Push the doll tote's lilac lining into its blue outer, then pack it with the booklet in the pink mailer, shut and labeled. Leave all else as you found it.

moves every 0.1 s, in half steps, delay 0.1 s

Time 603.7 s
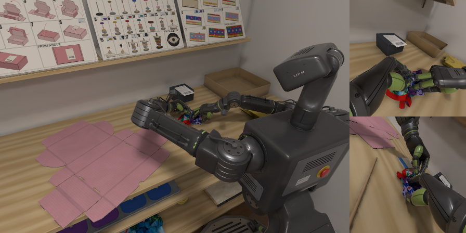C535 R541679492482598508409481537037t513551620i521602625m504605626r489543556l478542551e647646475 L523667500582557502502500400000t516459623i524448626m506451623r491463559l479462554e478609407

Ri500506498
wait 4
L502496499
L503492497
L505488496
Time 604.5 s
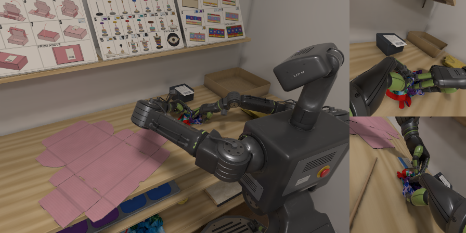C535 R541679492482598508409481537039t513551620i521605624m504605626r489543556l478542551e647646475 L523667500582557502502500400000t516459623i524448626m506451623r491463559l479462554e478608407

L507484496
L512482495
L513482494
L513486494
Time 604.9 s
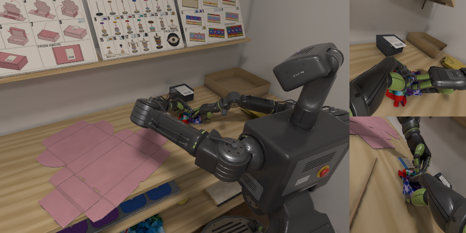C535 R541679492482598508409480537045t513548621i521608623m504609625r489543556l478542551e647646474 L523665499582558502503500400000t516458623i524448626m506451623r491463559l479462554e477606406

L510488497
L509490498
hold
hold
